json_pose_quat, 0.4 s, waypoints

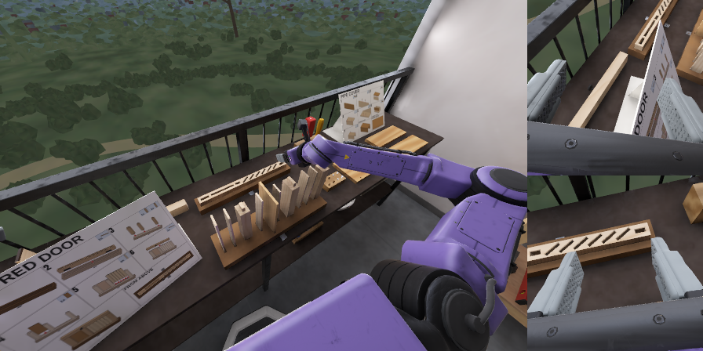R 561 -325 1044, 77 0 -64, 7 -99 9, 71. L 490 396 1179, 52 -70 -49, -84 -53 -15, 94. Base. Camera 123 -31 1483, 62 -27 -73, -40 -92 0
{"right": {"position": [0.561, -0.325, 1.044], "rotation": [0.025, 0.904, 0.048, 0.423], "gripper": 0.071}, "left": {"position": [0.490, 0.396, 1.179], "rotation": [0.186, 0.738, -0.449, 0.468], "gripper": 0.094}, "base": [0.000, 0.000, 0.000]}

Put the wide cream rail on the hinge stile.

{"right": {"position": [0.543, -0.312, 1.053], "rotation": [-0.083, 0.872, 0.272, 0.399]}}
